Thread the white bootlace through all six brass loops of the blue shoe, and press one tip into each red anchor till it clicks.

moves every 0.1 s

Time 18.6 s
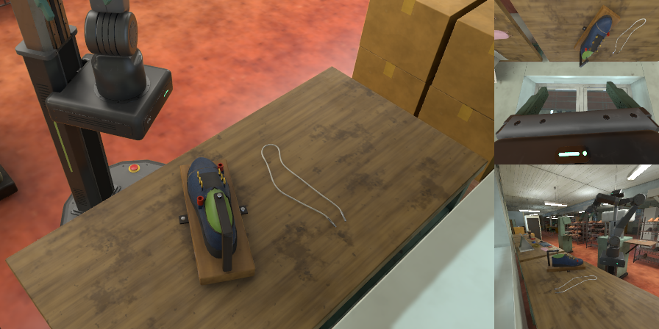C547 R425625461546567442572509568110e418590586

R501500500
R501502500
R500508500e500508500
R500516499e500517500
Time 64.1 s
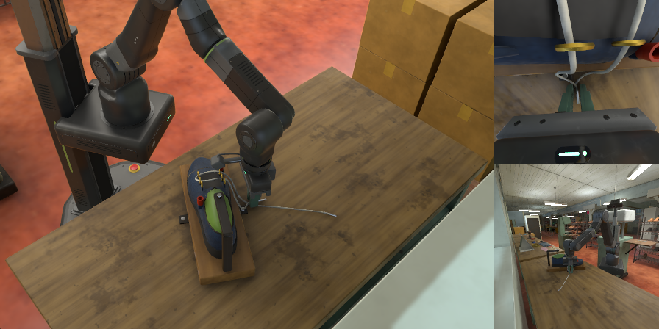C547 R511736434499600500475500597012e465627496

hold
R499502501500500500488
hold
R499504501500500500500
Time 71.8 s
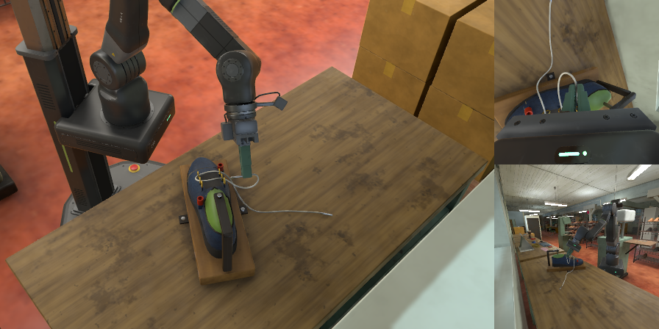C547 R506704426511583445517444419003e444611517

hold
hold
hold
hold
R495501500501500499500
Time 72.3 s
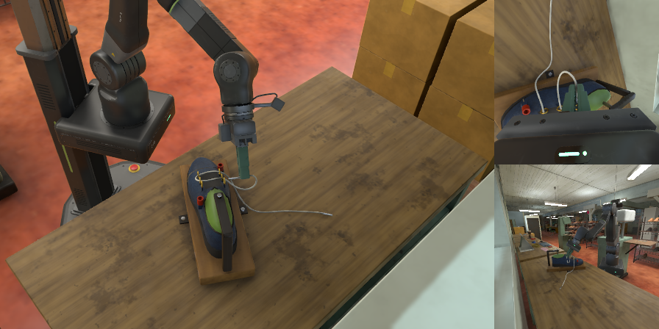C547 R505704426512583445518444419003e444611517

R490502499
R487501498
R487501499
R487501499
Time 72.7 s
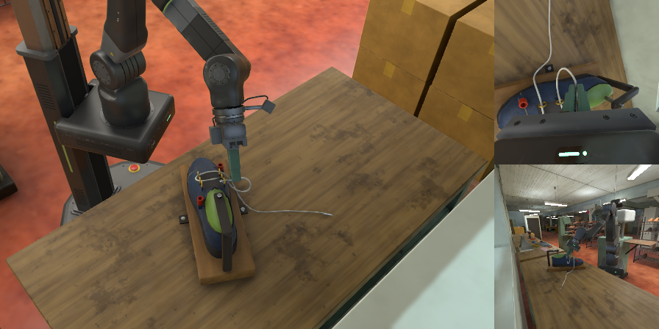C547 R500705425512583445518444419003e442610517

R489500499
R493499500
R497499500500500500522
hold
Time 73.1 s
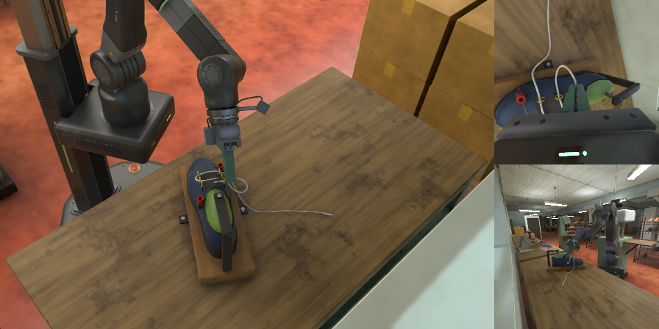C547 R497705424512583446518444419003e440610517

R500500501
hold
hold
hold
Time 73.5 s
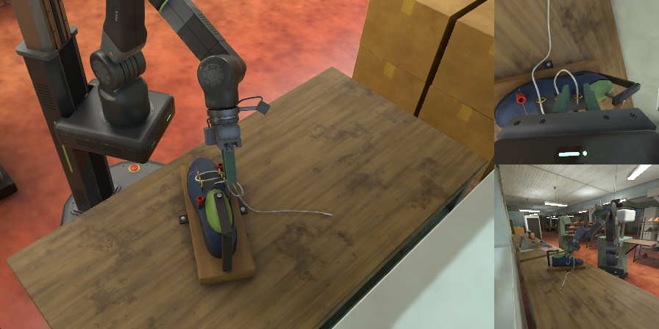C547 R498706424512583446518444419025e441610517

R498499501
R491499499
R484499498
R484500498
